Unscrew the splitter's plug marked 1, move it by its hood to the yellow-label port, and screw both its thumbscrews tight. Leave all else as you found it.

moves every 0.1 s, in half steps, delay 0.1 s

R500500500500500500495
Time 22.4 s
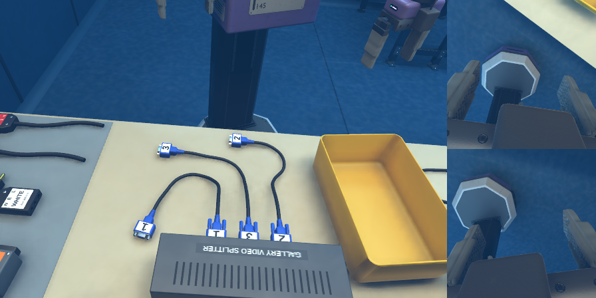C547 R487579427500600500407500462094e427566467 L595587404500600500407500463094e609546486

R506506481494504499500
R513516451484508496494
R522528418476512496500
R529536392472512495495
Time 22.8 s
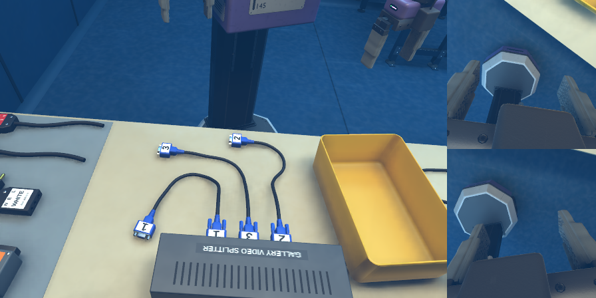C547 R490582418501600491406498467078e428568465 L594587404500600500407500463094e609546486

R532540379470514495500
R533540375468514495495
R531540372468514495500
R531540372468514495494
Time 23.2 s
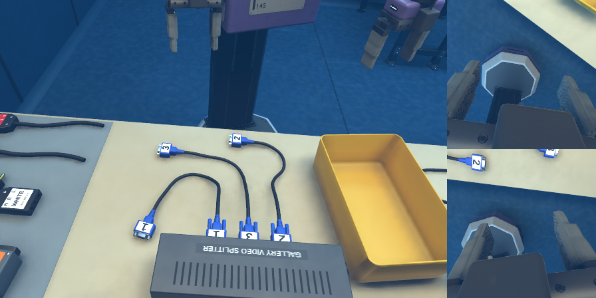C547 R494588399502597477403496475073e432566460 L594587404500600500407500463094e609546486

R531540372469514493500
R531540374467514493495e530502465
R531540374466514495500e532504463
R531540374468514495495
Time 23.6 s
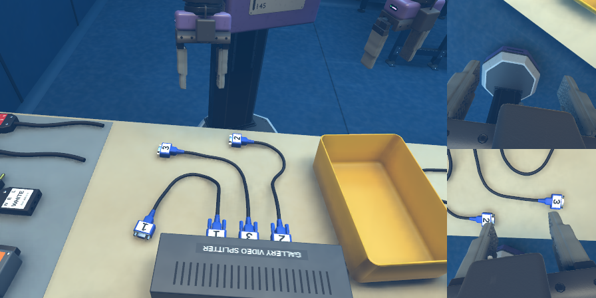C547 R500596374502591458401496486057e438566453 L594587404500600500407500463094e609546486

R531540374468512495500
R531542374468514495494
R531542376468514495500
R531540376468514495495e557508458
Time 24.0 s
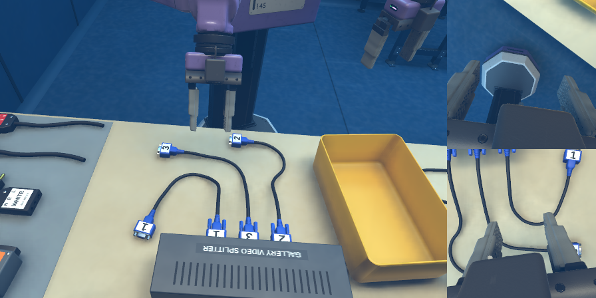C547 R505603355500583445400496494051e447565445 L594587404500600500407500463094e609546486

R528538384468514495500e559514458
R526534398468514495500e552518465
R519524428474510495500
R510512461
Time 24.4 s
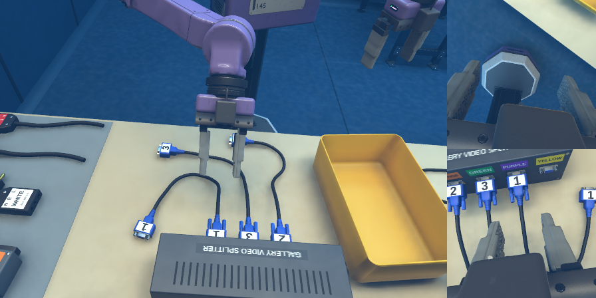C547 R509609337497573432400499503046e457567438 L594587404500600500407500463094e609546486

R503502486492502497500
hold
R500498500
R500500498498500500494
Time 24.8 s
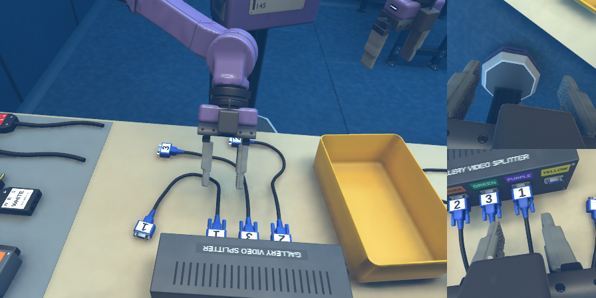C547 R510610335497571430400500504046e458567438 L594587404500600500407500463094e609546486

R498510484
R494528463
R491546449
R493556447
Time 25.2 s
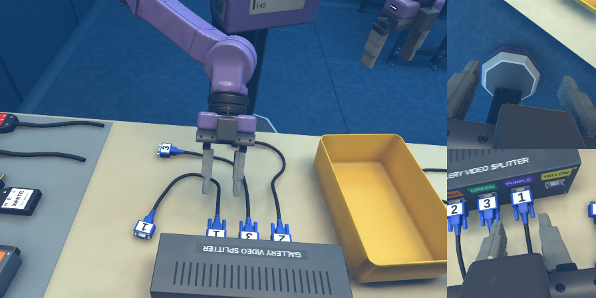C547 R509615329497571429400500504040e461569436 L594587404500600500407500463094e609546486

R496552459
R498540478498500500494
R489524491
R474512497
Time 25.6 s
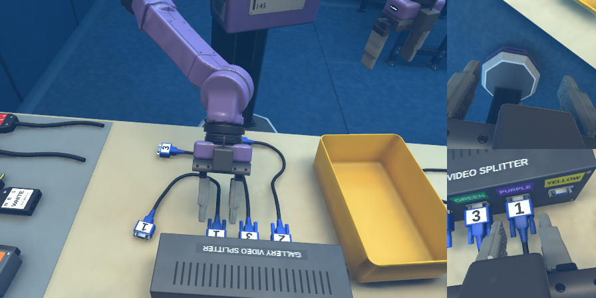C547 R508622324497571429400500504034e465572434 L595587404500600500407500463094e609546486

R470512499
R472522499
R474538499e492518499
R472554499e496520498
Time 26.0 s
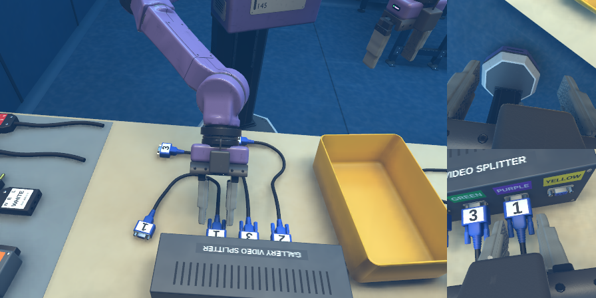C547 R508623324500570428400502502036e463573434 L596587404500600500407500462094e609546486

R492554499504504504500e511522493 L492500497
R520542498
R532518497 L492500495
R530480499
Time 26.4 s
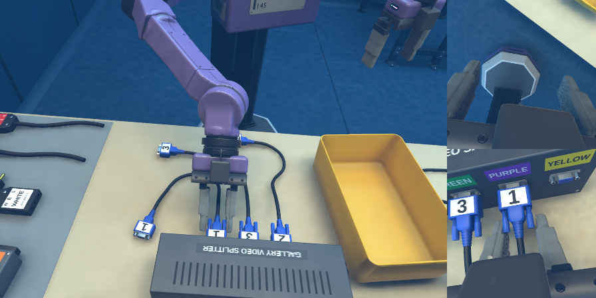C547 R509630324497570429400501504035e466576433 L594587404500600500407500463094e608546485

R524452502 L504498502
R524440502 L510498505
R506442503 L511498507
R478462504498496500500
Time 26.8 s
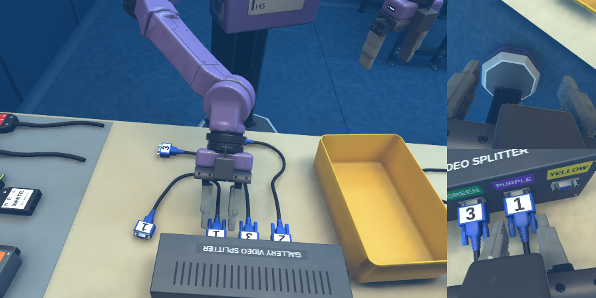C547 R509623324496571430400500506035e467573433 L594587404500600500407500463094e608546485

R466486503
R468518503
R474546499 L496500500
R476558498e494524497 L492500497
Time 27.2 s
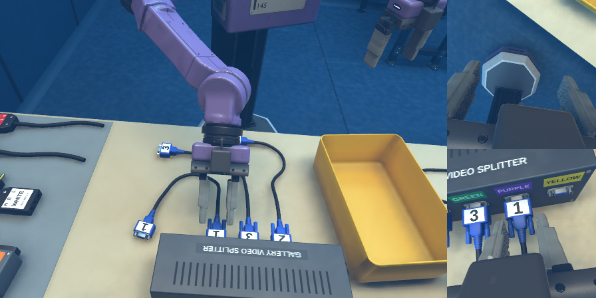C547 R508623324499570429400501503035e464573434 L596586405500600500407500462094e609545486

R492552499502504502500 L488502495
R522536498
R532508499
R530476501
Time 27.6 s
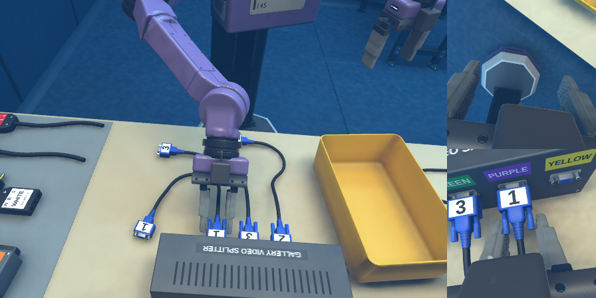C547 R509630324497570429400500505035e466575433 L594587404500600500407500463094e608546485

R524454502 L504498502
R522440502 L508498505
R506446503 L510498505
R480462502498496500500e475496510 L510500505
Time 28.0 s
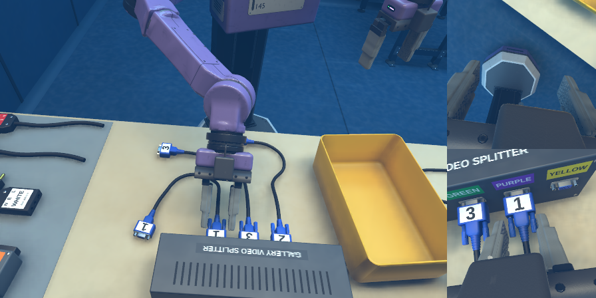C547 R509623324496571430400500506035e467572433 L593587404500600500407500463094e608546485

R468492501
R470524501
R478546500 L496500498
R478558498 L492500497
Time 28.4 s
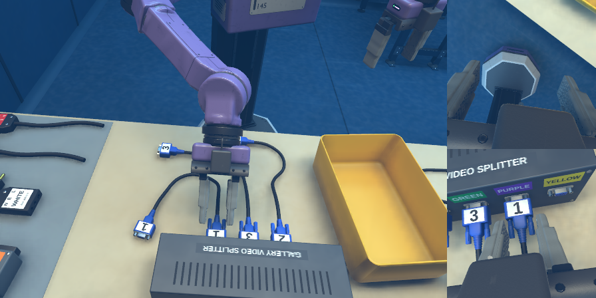C547 R508624324499570429400501503035e464574434 L596587405500600500407500462094e609545486

R494552499502504502500 L490500497
R520536500
R530508499 L492500497
R526476501 L496500498
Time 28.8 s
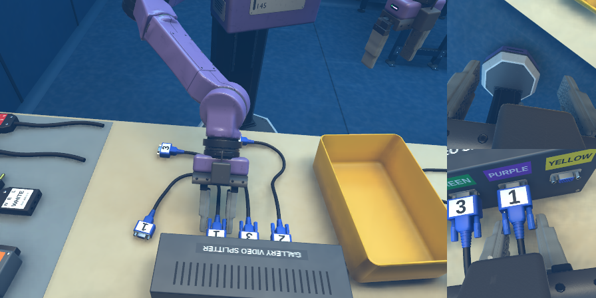C547 R509630325496571429400500505035e466575433 L593587404500600500407500463094e608546485

R522454500 L502500500
R520440502e502486502 L508500503
R506448503498496500500 L510498505
R480464500 L510498505
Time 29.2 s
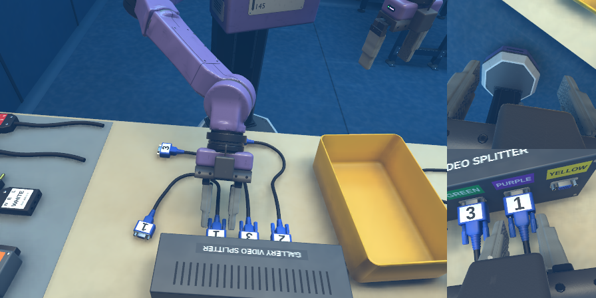C547 R509623324496571430400499506035e466573433 L594587404500600500407500463094e608546485

R472494499
R474522499
R480546500 L496500500
R480558500
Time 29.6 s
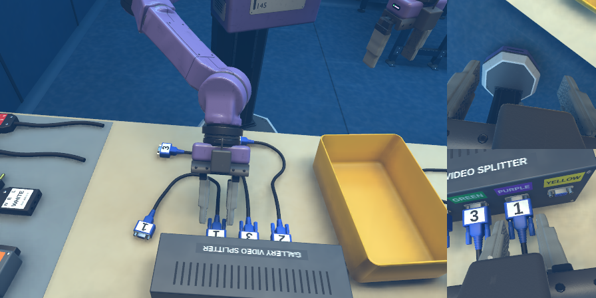C547 R508624324499570429400501503035e464573434 L596586405500600500407500462094e609545486

R494550499502502502500 L492500495
R518534500502504502500 L492500495
R526508499
R524478498
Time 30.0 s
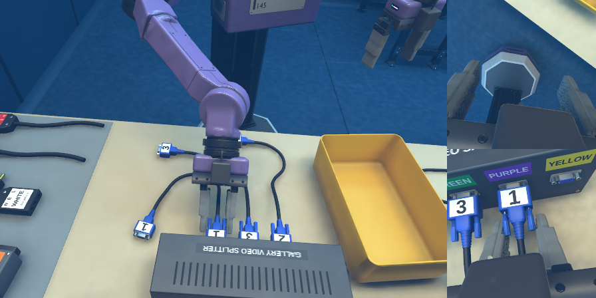C547 R509629325497570429400500505034e466575433 L594586404500600500407500463094e608546485

R518456500e508488499 L502500502
R518442500e504488500 L508500503
R504448500 L510500505
R482466500
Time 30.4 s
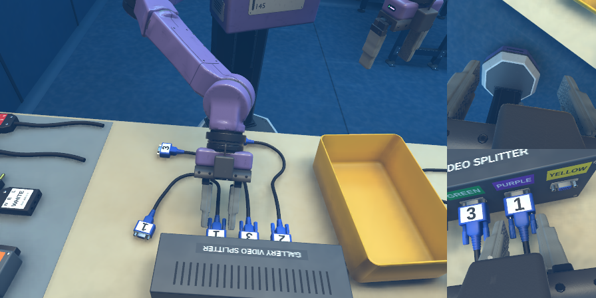C547 R509622324496571429400500505034e466573433 L594587404500600500407500463094e608546485

R474494501 L506500503
R476524502
R482546502 L498500500
R482558500 L494500497
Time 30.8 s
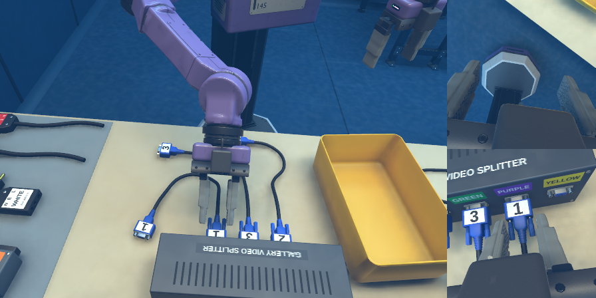C547 R508624324498570429400501504035e464573434 L596587405500600500407500462094e609545486

R496548500 L492500497
R516530500
R526500501 L494498499
R522476500
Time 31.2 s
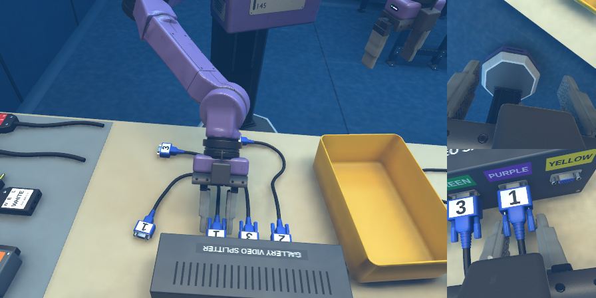C547 R509629325497570429400500505034e466575433 L594586404500600500407500463094e608546486

R518456500 L502500500
R516444500500498500507e502486502
R510450501e498492502 L508500505
R494470501
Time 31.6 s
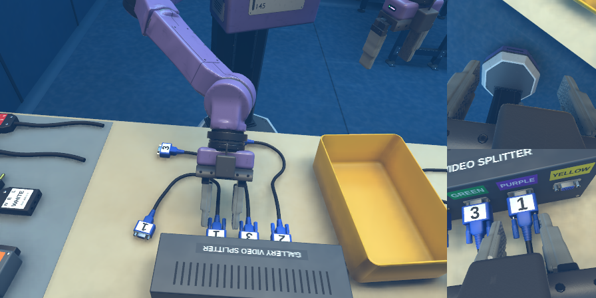C547 R510622324496571429400500505042e466573433 L594587404500600500407500463094e608546486

R490486501
R490496499 L502500500
R490500499 L500500498
hold
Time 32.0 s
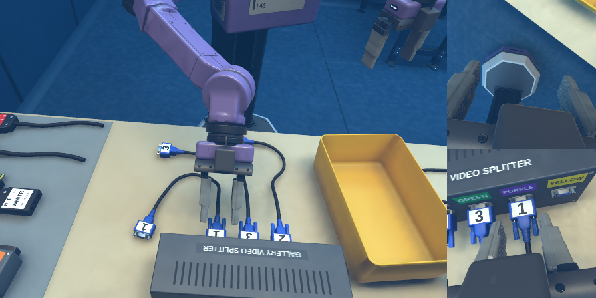C547 R509621324497571429400500504042e465573433 L595587404500600500407500463094e609545486

L498500500
hold
hold
R500516502500502500500
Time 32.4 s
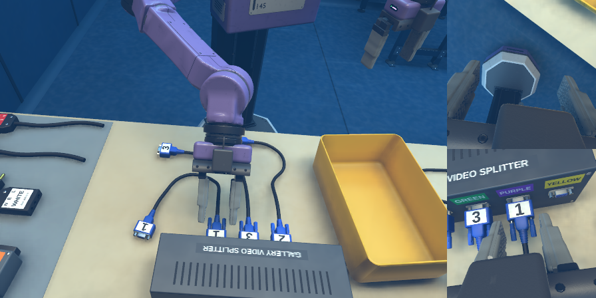C547 R508621324497570429400500504042e465573434 L595587404500600500407500463094e609546486

R498534502
R498550502
R502550502
R516536502
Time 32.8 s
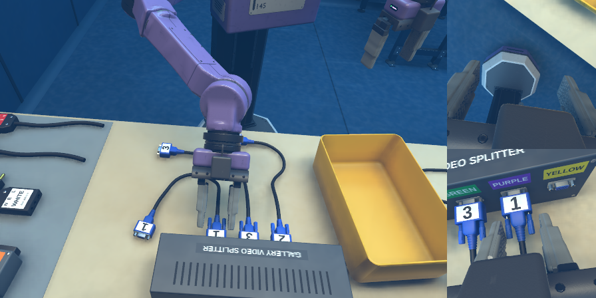C547 R508629325497571429400500505042e465574433 L594587404500600500407500463094e609546486

R530514499
R528484499
R522464500
R516448500
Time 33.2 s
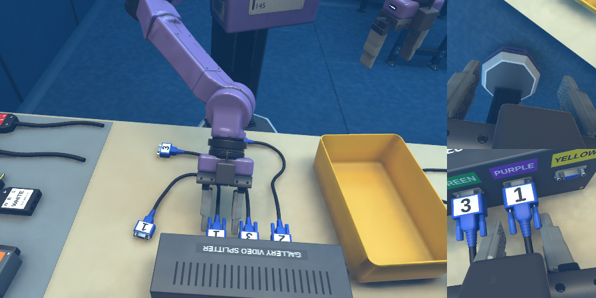C547 R510627325496571430400500506043e468574433 L594587404500600500407500463094e608546486

R516442502e498484504 L506500501
R502454502e489492505
R488472501
R487494493
